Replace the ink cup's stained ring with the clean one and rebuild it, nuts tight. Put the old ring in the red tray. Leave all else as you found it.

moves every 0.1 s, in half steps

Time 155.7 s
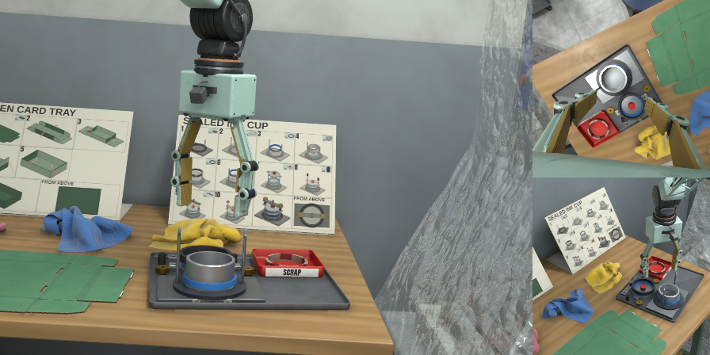C511 R478573565500600499414500552118e422415489

R486560587
R488566577
R491576557
R494574536
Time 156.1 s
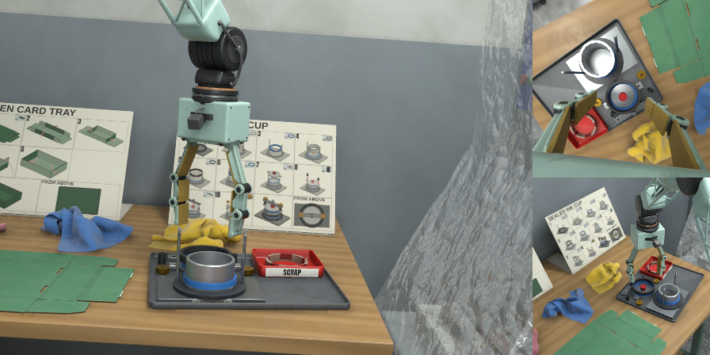C511 R476587580500600498414501552118e423429503

R497558516
R499536506
R500516502
hold
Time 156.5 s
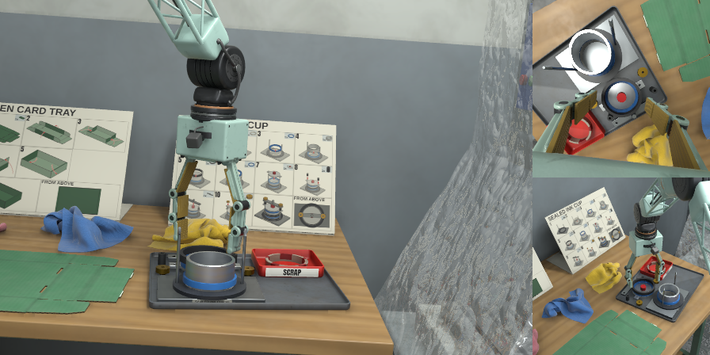C511 R476594581500600499414500552118e425434506

hold
hold
R498516500
R498530500502500500500
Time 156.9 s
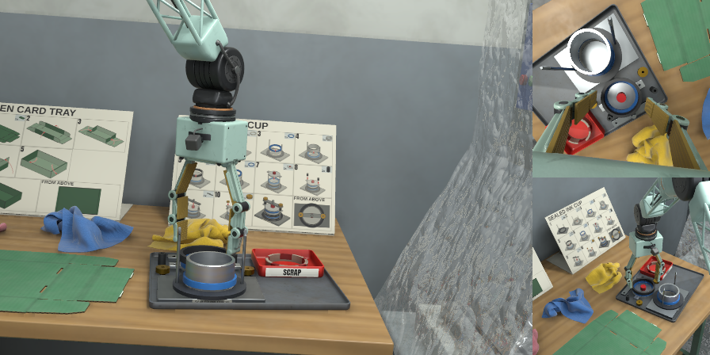C511 R476596581500600500414500552118e425435506

R500534502
R500524500
R500512500
hold
